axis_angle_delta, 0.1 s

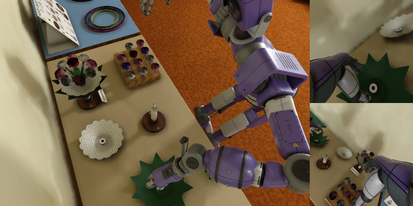R 385 -244 414, 0 0 -100, 86 51 0, 96, tips 15 -12 123, 21 106 124, 4 106 125, -13 107 122. L 465 391 94, 0 0 -100, -98 -17 0, 62, tips 15 -9 124, 24 -85 126, 6 -86 125, -10 -40 66. Base. Camera 531 625 984, -9 -55 -83, -99 15 0

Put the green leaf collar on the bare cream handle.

right position: 0.0 0.0 0.0; thumb: 0.0 0.0 0.0
left position: 0.0 0.0 -1.1; rotation: 0.53 0.13 0.84 0.1; gripper: 5.2; thumb: 0.0 -0.5 0.0; index: 0.0 0.5 0.0; middle: 0.1 0.5 0.0; ring: 0.0 0.0 0.0
base: 0.0 0.0 0.0
